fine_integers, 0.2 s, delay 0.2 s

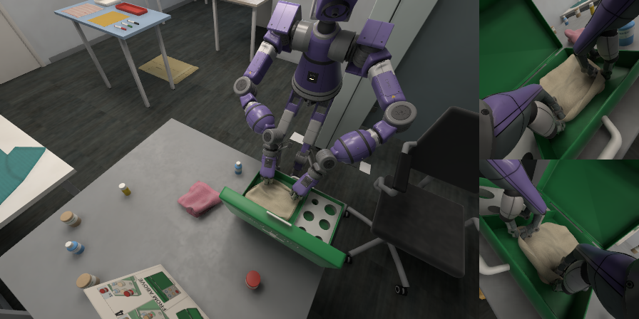R 551 32 765, -7 0 -100, 96 29 -7, 1, tips 15 40 125, 24 57 125, 6 55 125, -10 42 58. L 556 175 765, -7 0 -100, -94 32 7, 0, tips 16 -44 122, 23 -58 124, 6 -56 124, -10 -42 58. Base. Camera 1110 189 1648, -53 -30 -79, -51 86 1
55105,3195,76491,-18378,-24738,593,77,1488,4049,12538,2389,5735,12517,614,5516,12534,-1025,4224,5803,55588,17538,76509,17965,-25093,-654,0,1609,-4372,12241,2337,-5788,12412,591,-5590,12393,-992,-4194,5823,0,0,0

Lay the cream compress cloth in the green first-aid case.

55102,3181,76482,-18372,-24742,597,2535,1533,2670,12466,2389,6735,12517,614,6716,12534,-1021,3972,6613,55596,17552,76503,17965,-25094,-654,2574,1546,-2667,12487,2337,-6688,12511,593,-6684,12540,-995,-4063,6519,8,-21,-1
